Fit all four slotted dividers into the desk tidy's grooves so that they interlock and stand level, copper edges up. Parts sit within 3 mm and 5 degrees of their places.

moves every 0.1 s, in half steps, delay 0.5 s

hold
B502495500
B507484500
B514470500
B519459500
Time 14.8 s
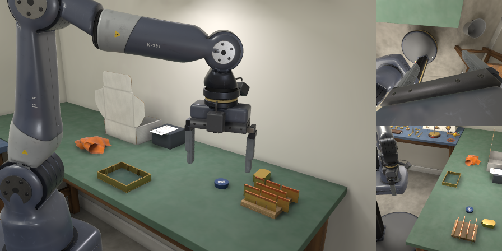C518 R516574406499600500594501467110e435493412

B520456500
B517461501
B512472501
B506486500
hold
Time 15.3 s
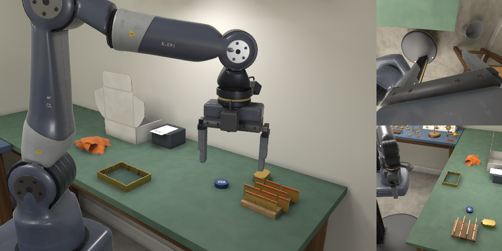C518 R526574407499600500594501467110e442493413

hold
hold
hold
hold
hold
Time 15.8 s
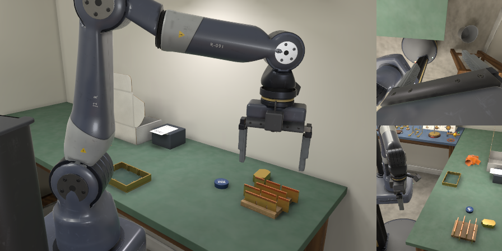C518 R544574409499600500594501467110e462493414

R504508515500502500460
R511518535500504500460
R519530555500512500460
R526538571500526500460
R528544581500542500460
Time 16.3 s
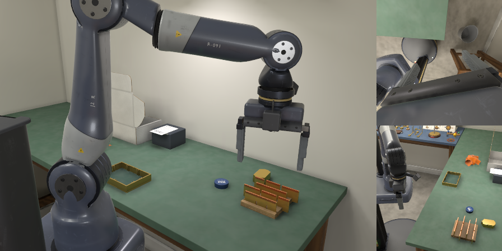C518 R543574409499600500594501467110e461493414

R530544585502554499460
R529544583502558499460
R528544581502562499460
R528542581502562499500
R528542580502562499500
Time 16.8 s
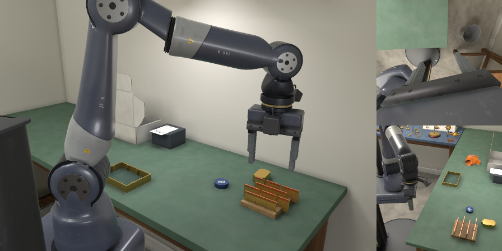C518 R548581422499600500588501453073e467495417

R528544580502562499500
R526542580502562499500
R526542580500564500500
R528542580500564500500
R528544581502562499500
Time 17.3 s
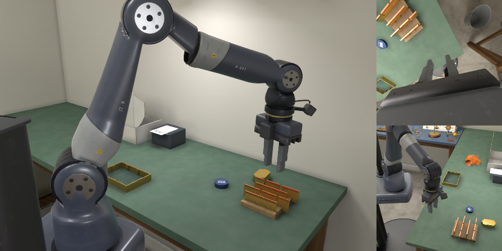C518 R556594445499600500549501413028e480500425

R528544581501562497500
R528542580502562499500
R526542580502560499500
R527544582500552500500
R528546580500540500500
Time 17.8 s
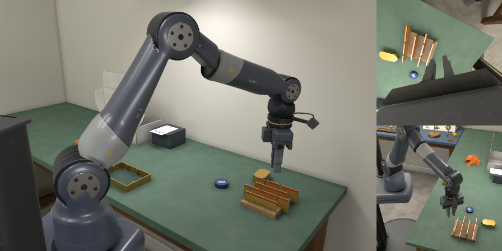C518 R564606467499600500491500400020e492509436

R522548560502522499500
R513548540502510499500
R507536521
R502524506
R499510498
